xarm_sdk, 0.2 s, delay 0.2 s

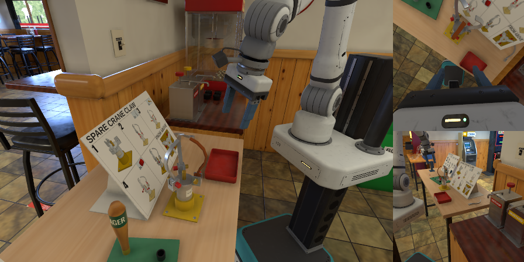R 491 121 1208, 11 -17 -98, 17 -97 18, 69. Base. Camera 751 558 1423, -29 -84 -46, -95 32 1
arm.set_servo_cartesian([491.4, 121.2, 1208.2, 169.4, -4.5, 10.8])
arm.set_gripper_position(531)
base.move(0.0, 0.0, 0.0)

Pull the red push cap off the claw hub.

arm.set_servo_cartesian([502.6, 121.4, 1167.5, 156.8, -6.9, 23.9])
arm.set_gripper_position(203)
